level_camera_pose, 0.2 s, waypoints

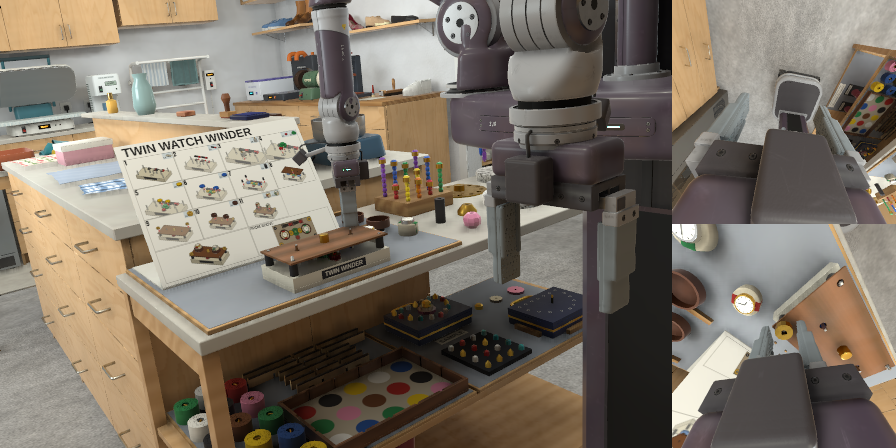R -5 316 1200, -1 100 0, 7 0 -100, 36. L 171 206 498, 0 100 0, -60 0 80, 94. Base. Camera 401, -3 26 96, 99 10 0
R499579550499600500507500400036 L543551374500600500440500580094 B500500500

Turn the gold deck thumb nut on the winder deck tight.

R499579550499600500551500414036 L543551375500600500440500580094
